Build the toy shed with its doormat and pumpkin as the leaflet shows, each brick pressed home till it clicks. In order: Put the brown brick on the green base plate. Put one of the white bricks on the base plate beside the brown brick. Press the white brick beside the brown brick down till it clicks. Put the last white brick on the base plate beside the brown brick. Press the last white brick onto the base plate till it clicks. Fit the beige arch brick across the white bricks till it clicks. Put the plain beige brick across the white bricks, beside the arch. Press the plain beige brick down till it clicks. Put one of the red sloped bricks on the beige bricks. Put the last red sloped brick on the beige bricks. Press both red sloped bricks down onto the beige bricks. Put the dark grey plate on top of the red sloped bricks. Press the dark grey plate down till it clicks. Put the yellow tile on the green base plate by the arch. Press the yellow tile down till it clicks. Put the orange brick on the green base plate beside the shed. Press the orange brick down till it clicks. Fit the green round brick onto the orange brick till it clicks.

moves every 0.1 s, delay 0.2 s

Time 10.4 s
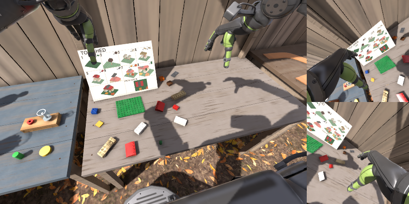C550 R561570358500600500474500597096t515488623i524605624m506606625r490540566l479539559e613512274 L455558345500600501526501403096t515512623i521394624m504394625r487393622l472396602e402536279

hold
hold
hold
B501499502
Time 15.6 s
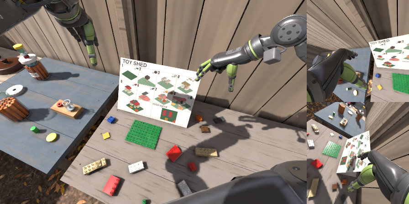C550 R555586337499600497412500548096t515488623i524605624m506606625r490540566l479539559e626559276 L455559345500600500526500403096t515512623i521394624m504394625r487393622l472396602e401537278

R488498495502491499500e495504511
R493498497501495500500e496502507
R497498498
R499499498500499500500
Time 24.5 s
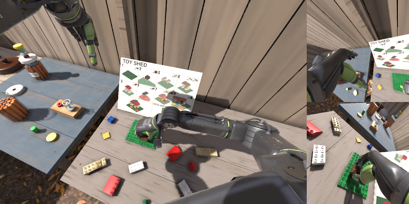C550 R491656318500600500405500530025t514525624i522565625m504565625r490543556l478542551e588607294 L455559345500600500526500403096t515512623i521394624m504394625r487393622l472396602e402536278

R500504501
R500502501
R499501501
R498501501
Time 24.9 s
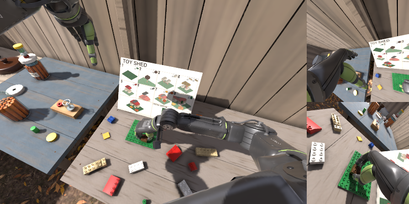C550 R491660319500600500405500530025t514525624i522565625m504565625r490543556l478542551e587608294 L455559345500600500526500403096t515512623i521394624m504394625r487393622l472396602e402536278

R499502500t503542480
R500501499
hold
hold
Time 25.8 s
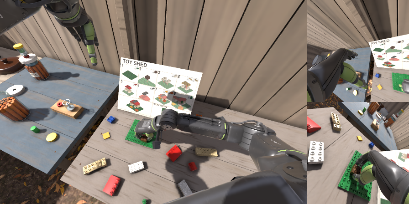C550 R490661320500600500405500530025t513525624i522565625m504565625r490543556l478542551e587608294 L455559345500600500526500403096t515512623i521394624m504394625r487393622l472396602e402536279

Rt507543480
R502511497
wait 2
R501505498t505533488i499483494m501484493
R500500499t501512497i500494498m501494498
R500498499t500499500i500501500m500501500
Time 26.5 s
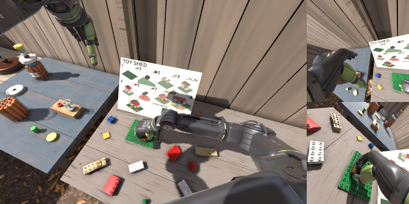C550 R490661320499600501405499530025t513525624i522565625m504565625r490543556l478542551e587608294 L455559345500600500526500403096t515512623i521394624m504394625r487393622l472396602e402536279

R500497498t499497500i499503500m499503500
R500493498t499496500i499505500m499505500
R500488498t500485499i500518500m500517500r500498503l501498502
R500483499t501475499i501528500m501527500r500497504l501497503
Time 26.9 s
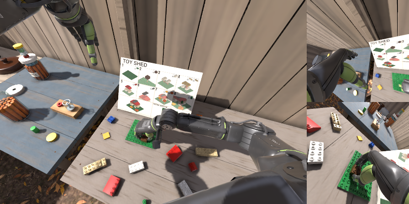C550 R490661319500600500405501530030t514522624i522567625m504567625r490543556l478542551e587608293 L455559345500600500526500403096t515512623i521394624m504394625r487393622l472396602e402536278

R500481498500499500500t501475500i501527500m502527500r500498507l500499504e502491508
R499483493500495500500t501485501i501516500m502517500l500499503
R497488485500490500500r500499503
R495493477500487500500i501501500m501502500r500500502l501500502
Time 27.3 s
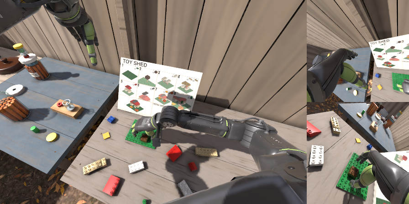C550 R490655319500600500404500530078t514500624i523593626m504592625r490540560l478539554e587606296 L455559345500600500526500403096t515512623i521394624m504394625r487393622l472396602e402536279

R494496471500485500500r500500502l501500502
R493498469500484500500r500500502
R493499469500483500500r500500502l500500502
R493500469500483500500
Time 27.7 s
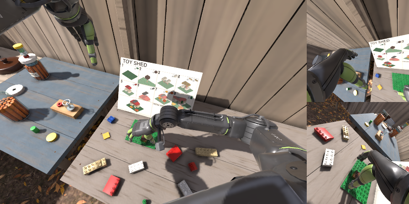C550 R488651310500600500401500512090t515494625i524599626m506599625r490540564l479539557e587604297 L455559345500600500526500403096t515512623i521394624m504394625r487393622l472396602e402536278

R493500469500484501500l500500502
R493500469500484501500
R494500470500485500500
R495500476500488500500
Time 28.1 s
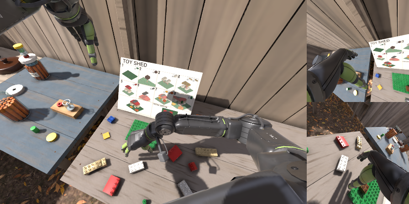C550 R485652295500600500401500483090t515494625i524599626m506599625r490540566l478539559e583605299 L455559345500600500526500403096t515512623i521394624m504394625r487393622l472396602e402536278

R497500483500491500500
R499499491
R500499497
hold
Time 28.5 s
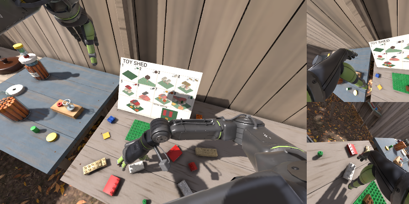C550 R483652287500600500405500468090t515494625i524599626m506599625r490540566l478539560e580606299 L455559345500600500526500403096t515512623i521394624m504394625r487393622l472396602e402536279

hold
R500500499
hold
hold
hold
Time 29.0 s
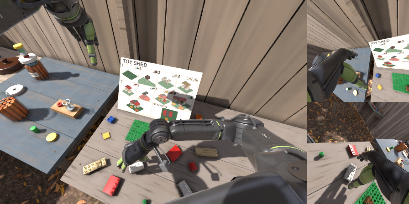C550 R483652286500600500405500467090t515494625i524599626m506599625r490540566l478539560e580606299 L455559345500600500526500403096t515512623i521394624m504394625r487393622l472396602e402536279

R500509499t500503500i500496500m500495500
R500519499500499500500
R501521499i500496500m500495500
R501517500t500502499i500496500m500495500
R500511500t500502500i500496500m500495500
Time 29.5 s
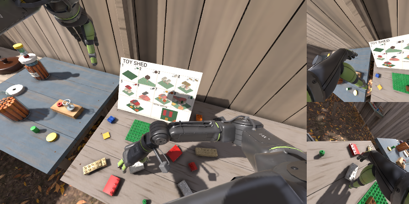C550 R483656286500600500406500467084t515497625i524596626m506595625r490540566l478539560e580608298 L455559345500600500526500403096t515512623i521394624m504394625r487393622l472396602e402536279

R500506499t500503500i500496500m500495500
Rt500504500i500496500m500495500
R500500499i500496500m500495500
Rt500503500i500496500m500495500
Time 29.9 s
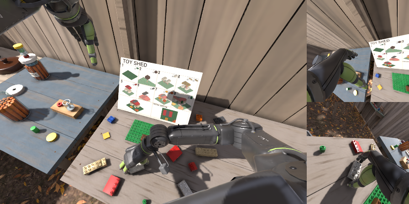C550 R483662286500600500406500466076t515499625i524591626m506590625r490540566l478539560e580609297 L455559345500600500526500403096t515512623i521394624m504394625r487393622l472396602e402536279

Rt500503500i500496500m500495500
Rt500503500i500496500m500495500
Rt500503500i500496500m500495500
Rt500503500i500496500m500495500
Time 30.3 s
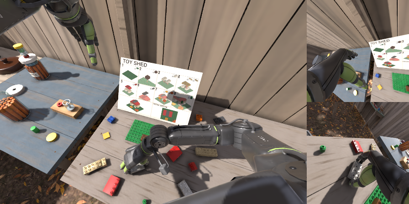C550 R483662286500600500406500466067t515503625i524586626m506584625r490540566l478539560e580609296 L455559345500600500526500403096t515512623i521394624m504394625r487393622l472396602e402536279

Rt500499500i500496500m501500500
Ri500495500
R500494499t500499500i500495500
R500489499t500507500i500497500m500496499
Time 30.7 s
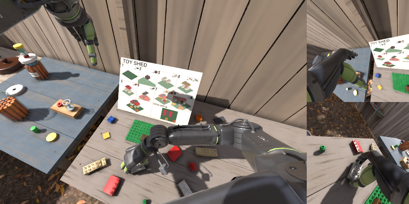C550 R483662286500600500406500466062t515504625i524582626m506581626r490540566l478539560e580609296 L455559345500600500526500403096t515512623i521394624m504394625r487393622l472396602e402536279

R501482500t501527498i499490498m499487497r500500498l501501498
R501478500500499500500t503543492i498482496m499480494r500500497
R503480504500495500500t504547489i498478495m499479493l501500497
R505486509500490500500t504548488i498476495m499476493r500500497l501500497
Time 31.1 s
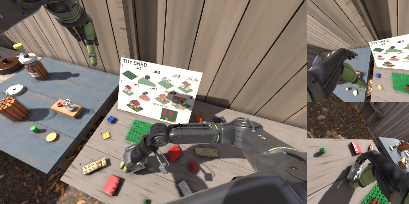C550 R483658286500600500406500466059t515505625i524579626m507579625r490540566l479539559e580608298 L455559345500600500526500403096t515512623i521394624m504394625r487393622l472396602e402536279

R508491516500487500500r500500497
R511494521500484499500r500500497l500500498
R512496523500483500500r500500497l500500498
R512497523500483500500
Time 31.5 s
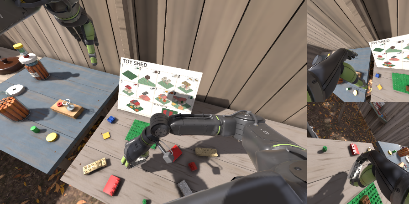C550 R485652291500600500411500455057t515507625i523579625m506579625r490540562l479540556e581603302 L455559345500600500526500403096t515512623i521394624m504394625r487393622l472396602e402536279

R512497522500483500500t503547488m500476492r500501497l500501498
R511497522500483500500
R511498523501483500500
R511498523501484500500r500501498l500501498
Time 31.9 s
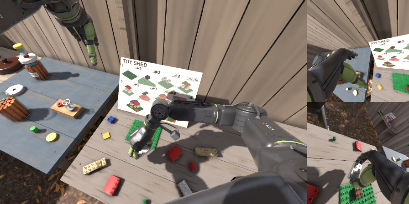C550 R491650301500600500426500433057t515507625i523579625m506579625r490540559l479540553e580598306 L455559345500600500526500403096t515512623i521394624m504394625r487393622l472396602e402536278

R511498522500484500500
R511500521500484500500
R509501518501486500500r499502499
R508502515500488500500
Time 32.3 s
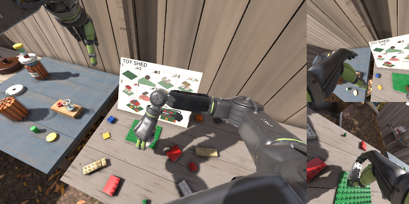C550 R496650312500600500447499415057t515507625i524579625m507579625r490541556l478541551e575594310 L455559345500600500526500403096t515512623i521394624m504394625r487393622l472396602e402536278

R507503512500490500500
R505503509501492499500
R503504505501494499500
R501505503500495500500
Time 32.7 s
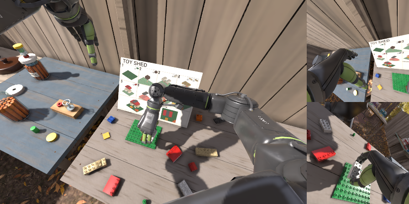C550 R500651318499600499461499408057t515507625i524579625m507579625r490543556l478541551e572593312 L455559345500600500526500403096t515512623i521394624m504394625r487393622l472396602e402536278

R501504501500497500500
R501502500501498500500
hold
R500500499
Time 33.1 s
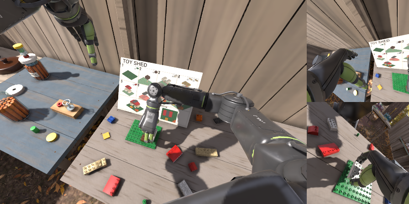C550 R500653320500600499468499405057t515507625i524579625m507579625r490543556l478541551e570593312 L455559345500600500526500403096t515512623i521394624m504394625r487393622l472396602e402536278

hold
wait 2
R500500498500499500500
R500502497500498500500
R498508498500498500500
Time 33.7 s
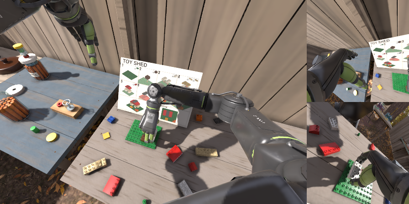C550 R501654321500600500469500405057t515507625i524579625m507579625r490543556l478541551e570593312 L455559345500600500526500403096t515512623i521394624m504394625r487393622l472396602e402536278

R497512499
R497511498
R498507498
R499503498
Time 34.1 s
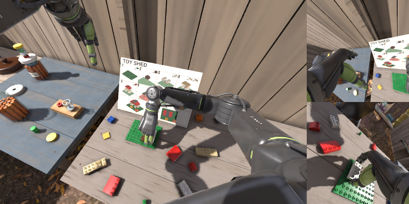C550 R500658320500600500471500404057t515507625i524579625m507579625r490543556l478541551e568595312 L455559345500600500526500403096t515512623i521394624m504394625r487393622l472396602e402536278

R499501498
R499501498
R500501498
R500501498
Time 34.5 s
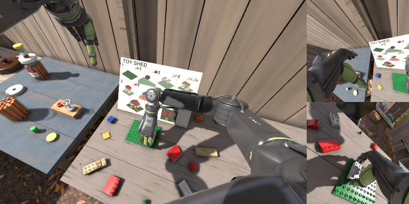C550 R499660320500600500471500404057t515507625i524579625m507579625r490543556l478541551e567596311 L455559345500600500526500403096t515512623i521394624m504394625r487393622l472396602e402536278

R500501499
Re498498502
hold
R501501499
L500499499
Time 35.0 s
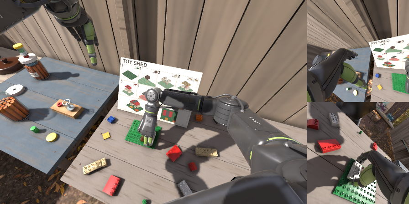C550 R499660320500600500471500404057t515507625i524579625m507579625r490543556l478541551e567596312 L455559345500600500526500403096t515512623i521394624m504394625r487393622l472396602e402536278

Rt502537493i499482497m499482495
R500501499t500513500i500494500m500494499
R500500499t500499500i500501500m500501500
R500499499t500497500i499503500m500503500
R500499499t500496500i499505500m500505500
R500497499t500491499i500514500m500515500r500498504l500499504
R500494499t500495500i500512500m500513500r500499504l500499503
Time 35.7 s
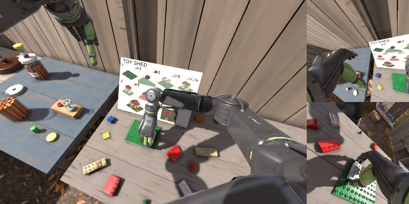C550 R499660320500600500471500404062t515504625i524581625m507580625r490543556l478541551e567595312 L455559345500600500526500403096t515512623i521394624m504394625r487393622l472396602e402536278

R500483500500500498500t500498500m499508500r500498507l501498506
R501475501501500496500t500502500i500501500l501500503
R503481509502500495500r500500504l500500503
R505493518502500494500t500502500r500500502l500500502
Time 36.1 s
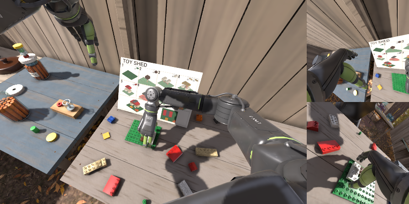C550 R499656319501600500471500404081t515498624i523594626m507594625r490541560l478540555e567594312 L456559345500600500526500403096t515512623i521394624m504394625r487393622l472396602e402536278

R506499523502500494500r500500502
R506500523502500495500
R504502515502500497500r500500502l501500501
R503504506501500498500
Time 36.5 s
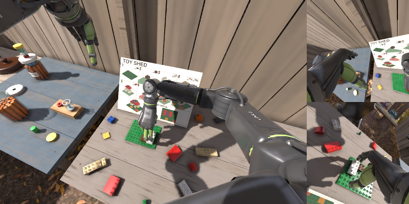C550 R501652327509600503471505404079t515500624i524593626m506594625r490541564l478540558e564590315 L455559345500600500526500403096t515512623i521394624m504394625r487393622l472396602e402536278

R501507501
R500509499l500499501
R501510499
R503512500
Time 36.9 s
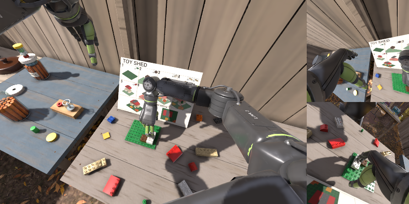C550 R503654331513599504471508404078t515500624i524593626m506594625r490541566l479540559e561590316 L456559345500600500526500403096t515512623i521394624m504394625r487393622l472396602e402536278

R503512500
R502511500i499499500
R502511499i499498500
hold
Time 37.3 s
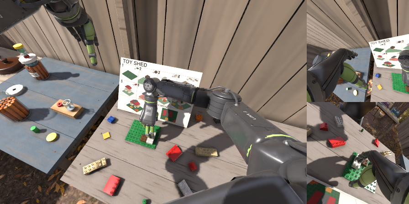C550 R503655332512599502472505404079t515500624i524595625m506593625r490541566l478539560e560591316 L455559345500600501526501403096t515512623i521394624m504394625r487393622l472396602e402536279

hold
R503514499i499497501
R504518499504500499500
R505517498506500504500i499497501
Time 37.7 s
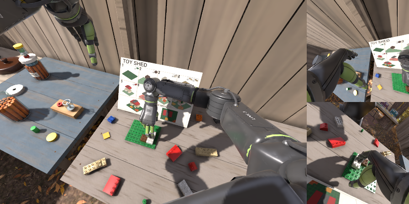C550 R503656332511599501472504404079t515500624i524595625m506593625r490541566l478539560e560591316 L455559345500600500526500403096t515512623i521394624m504394625r487393622l472396602e402536279

R506517498508500509500i499496501e524505494
R507517498509500511500
R506517498510500511500
R505517498509500506500i499495502
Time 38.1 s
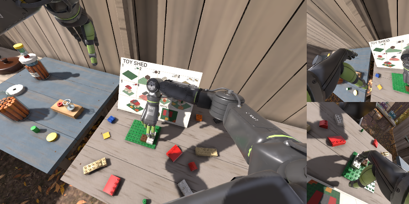C550 R503656333500600503471503404079t515500624i524595624m506594625r490541566l478539560e567592315 L455559345500600501526501403096t515512623i521394624m504394625r487393622l472396602e402536279

R503518498507501501500i499494502
hold
Ri501493502
hold
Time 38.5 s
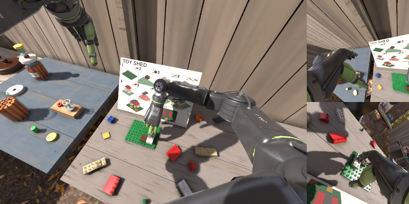C550 R503656332490599505471502404079t515500624i522595625m506594625r490541566l478539560e571592314 L455559345500600501526501403096t515512623i521394624m504394625r487393622l472396602e402536279

Ri501493502
Ri501492502
R501518498
R501518498506501496500
R500517499505501491500i501492501
R499517500504501486500i502492501
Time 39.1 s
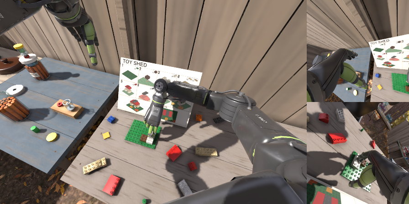C550 R503656332490599505471501404079t515500624i523594626m506594625r490541566l478539560e570592314 L455559345500600500526501403096t515512623i521394624m504394625r487393622l472396602e402536279

R498517500503500484500
R500517500503500484500
R502517499504501489500
R504515499
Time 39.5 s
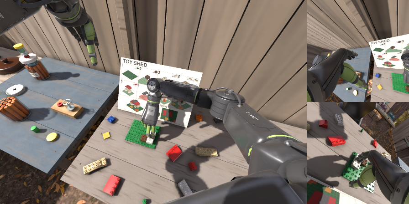C550 R503656332506600500472502404078t515500624i525594626m506594625r490541566l478539560e563591316 L455559345500600500526500403096t515512623i521394624m504394625r487393622l472396602e402536279

R503503498i499493501
R501492497
R500489498i499494500
R499491499i499503499
